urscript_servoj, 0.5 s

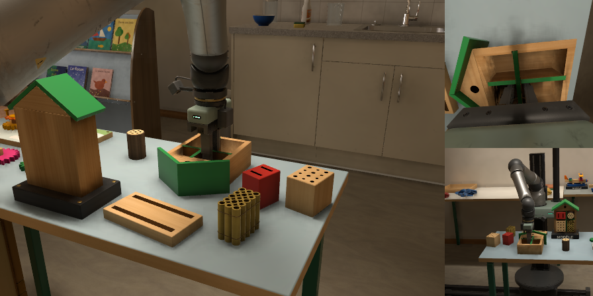R joints 19 58 36 77 -37 56 -65, 666 23 41, 0 0 -100, 100 -1 0, 20. Torso joints 475. Camera -61 -354 376, 84 41 -36, 43 -90 0
servoj([0.3234, 1.0169, 0.6199, 1.3458, -0.6381, 0.9783, -1.1356])
rq_move(208)
set_torso([0.475])

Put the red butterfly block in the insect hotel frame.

servoj([0.3792, 0.9204, 0.6490, 1.3818, -0.5939, 1.0345, -1.1331])
